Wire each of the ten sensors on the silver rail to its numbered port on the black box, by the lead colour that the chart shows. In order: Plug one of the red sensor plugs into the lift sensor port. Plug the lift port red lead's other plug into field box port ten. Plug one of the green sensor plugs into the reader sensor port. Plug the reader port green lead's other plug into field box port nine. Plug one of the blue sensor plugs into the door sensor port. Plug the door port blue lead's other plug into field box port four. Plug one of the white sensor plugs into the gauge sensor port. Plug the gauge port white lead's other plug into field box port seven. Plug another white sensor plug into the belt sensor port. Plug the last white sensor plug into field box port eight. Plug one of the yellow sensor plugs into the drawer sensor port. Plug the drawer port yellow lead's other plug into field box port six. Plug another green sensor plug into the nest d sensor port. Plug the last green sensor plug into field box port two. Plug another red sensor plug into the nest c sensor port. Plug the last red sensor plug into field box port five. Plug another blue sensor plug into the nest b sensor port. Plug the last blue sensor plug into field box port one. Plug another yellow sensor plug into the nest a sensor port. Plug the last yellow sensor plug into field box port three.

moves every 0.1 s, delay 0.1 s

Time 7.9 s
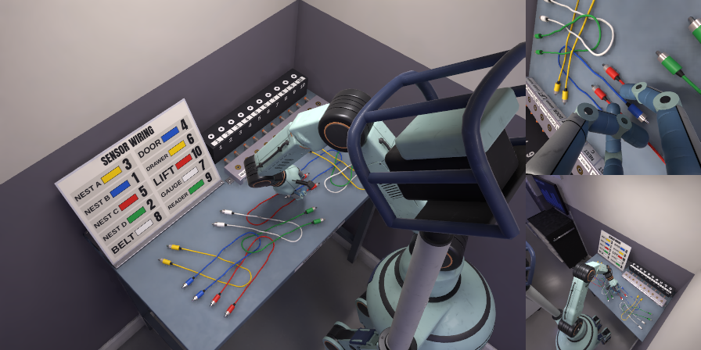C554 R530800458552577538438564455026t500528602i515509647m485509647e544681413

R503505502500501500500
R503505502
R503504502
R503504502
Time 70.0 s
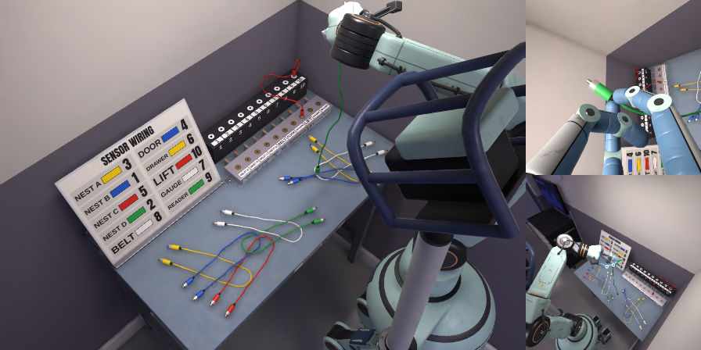C554 R544655462508546589496589454016t500528602i507505644m490505643e618652382

hold
hold
hold
hold
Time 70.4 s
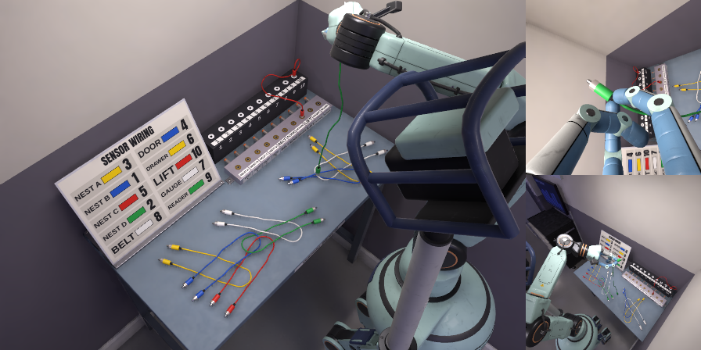C554 R544655462508546589496589454015t500528603i507505644m490505643e618652382

R506502512501505498500
R511505522499510499500
R510512521490509506500
R509519516482506513500
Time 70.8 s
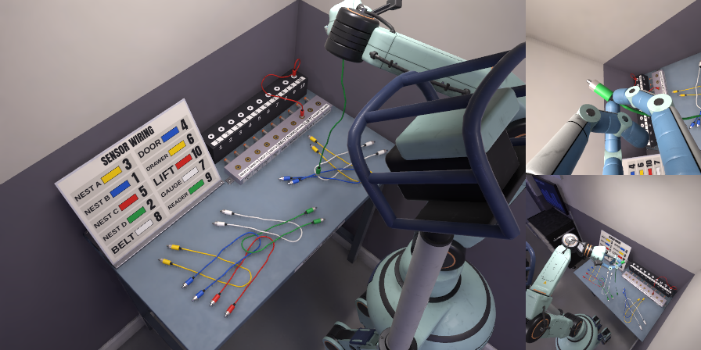C554 R547657468516548586492588453016t500528602i507505644m490505643e615652381

R508527513479505516500
R508535512478505516500
R507545513478506516500
R506554515477508517500
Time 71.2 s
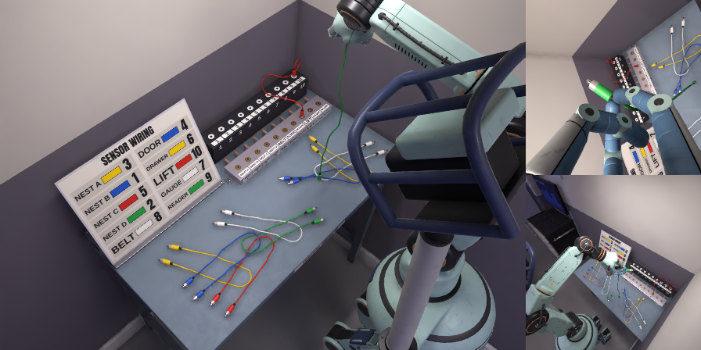C554 R550669473509572569472568432016t500528602i507505644m490505643e609651379

R506560516476509519500
R505562517476511520500
R504561518477513522500
R503561521478514525500
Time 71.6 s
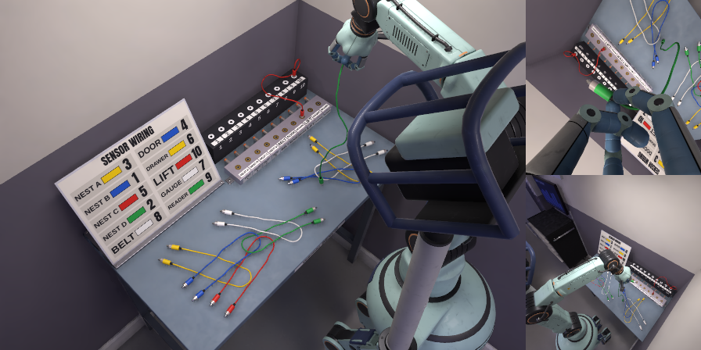C554 R552698480491593534445524420016t500528602i507504644m490505643e600652382

R502557524480516527500
R502553527482519528500
R502550531485521529500
R502548536487523529500
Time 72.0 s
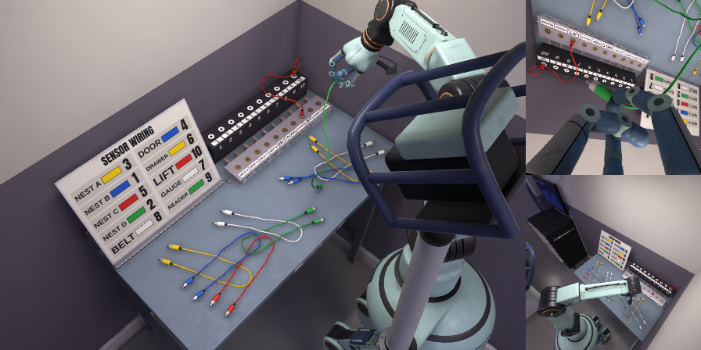C554 R553723491458590513426475437016t500528602i507504644m490505643e595653396

R502545540489524528500
R501542544490525527500
R500540547492525525500
R500541549494526523500
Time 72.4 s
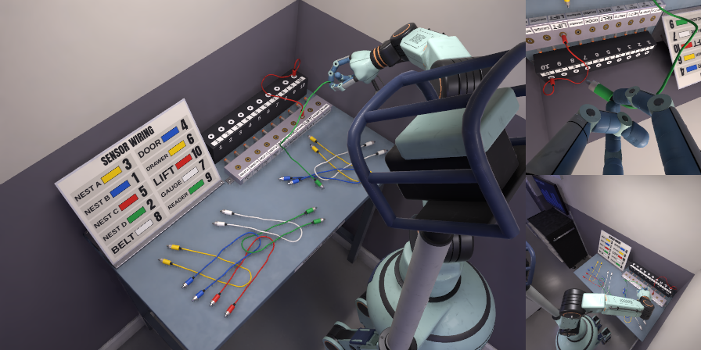C554 R553742510431569520428436473015t500528603i507504644m490505643e596659417

R500541549495527521500
R499541546495527519500
R498542542495526517500
R497543538495526515500
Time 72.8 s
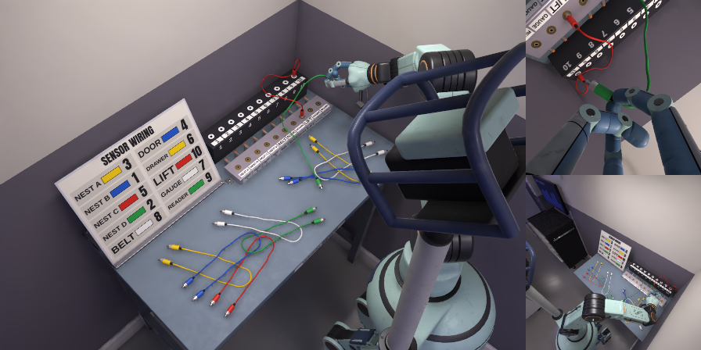C554 R553759532425550543447415505015t500528602i506504644m490505643e597670436

R497544533494524511500
R496545529494521509500
R496541524496518507500
R495536520496516506500i489498494m511499495
